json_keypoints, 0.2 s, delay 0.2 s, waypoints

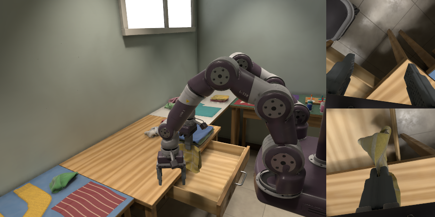R 465 7 963, 0 0 -100, -1 100 0, 3. L 420 247 943, 1 0 -100, 87 50 1, 80. Base. Camera 29 843 1485, 54 -78 -32, -84 -54 -7
{"right": {"points": [465.6, 7.6, 1082.7, 465.2, -4.1, 962.7, 465.0, 18.7, 962.6]}, "left": {"points": [418.7, 247.3, 1062.8, 463.0, 271.6, 943.0, 376.2, 222.0, 942.5]}, "base": [0.0, 0.0, 0.000]}

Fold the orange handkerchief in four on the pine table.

{"right": {"points": [462.8, 6.7, 1077.7, 462.5, -6.5, 957.8, 462.2, 19.1, 957.7]}, "left": {"points": [419.1, 247.3, 1062.5, 463.5, 271.7, 942.8, 376.6, 222.0, 942.3]}}
